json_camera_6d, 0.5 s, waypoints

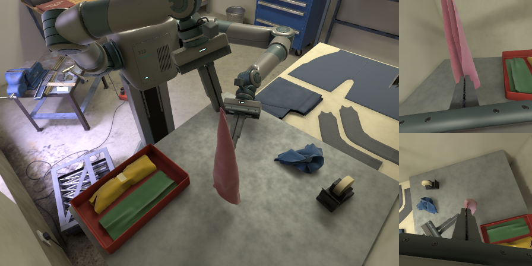R 49 -71 660, 32 82 48, -90 43 -12, 3. L 108 41 852, -29 91 -30, -92 -17 36, 2. Base. Camera 887, -5 -68 -73
{"right": {"position": [0.049, -0.071, 0.660], "rotation": [0.305, 0.390, -0.869, -0.896, 0.428, -0.122], "gripper": 0.003}, "left": {"position": [0.108, 0.041, 0.852], "rotation": [-0.276, -0.384, -0.881, -0.916, -0.171, 0.362], "gripper": 0.002}, "base": [0.000, 0.000, 0.000]}

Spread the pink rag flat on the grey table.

{"right": {"position": [0.046, -0.064, 0.657], "rotation": [0.137, 0.457, -0.879, -0.934, 0.354, 0.039], "gripper": 0.000}, "left": {"position": [0.134, 0.012, 0.853], "rotation": [-0.386, -0.265, -0.884, -0.889, -0.147, 0.433], "gripper": 0.006}, "base": [0.000, 0.000, 0.000]}
